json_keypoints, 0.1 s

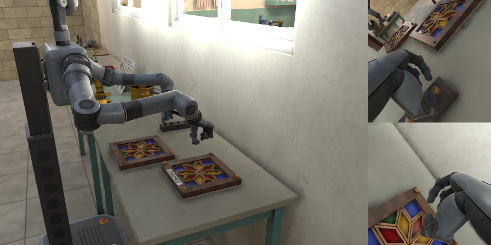R 479 -498 957, 0 0 -100, 94 34 0, 11, tips 17 27 108, 26 65 109, 6 44 75, -13 40 67. L 530 -3 871, -1 -6 -100, 38 92 -6, 10, tips 17 -28 108, 26 -65 109, 6 -44 75, -13 -40 67. Base. Camera -137 -1606 1547, 41 84 -37, 90 -44 -2
{"right": {"points": [479.1, -498.1, 1076.6, 465.1, -502.8, 956.5, 493.8, -492.3, 956.6], "thumb": [17.1, 27.3, 107.6], "index": [25.6, 65.0, 108.6], "middle": [5.6, 43.8, 75.3], "ring": [-13.1, 40.3, 67.0]}, "left": {"points": [531.8, 4.0, 991.2, 535.7, 11.4, 870.6, 524.3, -16.7, 872.3], "thumb": [16.9, -27.7, 107.7], "index": [25.6, -65.4, 109.4], "middle": [5.6, -43.8, 74.7], "ring": [-13.1, -40.1, 66.8]}, "base": [0.0, 0.0, 0.000]}

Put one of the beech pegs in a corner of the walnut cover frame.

{"right": {"points": [479.2, -498.0, 1076.3, 465.1, -502.8, 956.3, 493.9, -492.2, 956.4], "thumb": [17.0, 27.3, 107.6], "index": [25.5, 65.2, 108.7], "middle": [5.6, 43.0, 74.9], "ring": [-13.1, 41.1, 66.7]}, "left": {"points": [531.0, 3.5, 979.1, 534.9, 10.9, 858.4, 523.5, -17.2, 860.1], "thumb": [16.8, -27.7, 107.7], "index": [25.3, -65.5, 109.5], "middle": [5.6, -43.8, 74.0], "ring": [-13.1, -40.1, 66.9]}}
